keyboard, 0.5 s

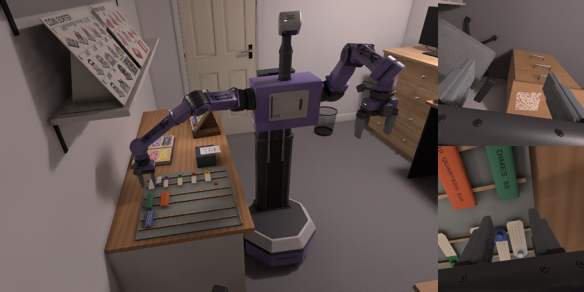R -409 812 1066, 0 100 0, -99 0 -11, 48. L 491 474 832, 0 100 0, 99 0 10, 94. Base. Camera 884, -4 51 86, 100 8 0

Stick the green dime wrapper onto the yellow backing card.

B 74 0 0.0
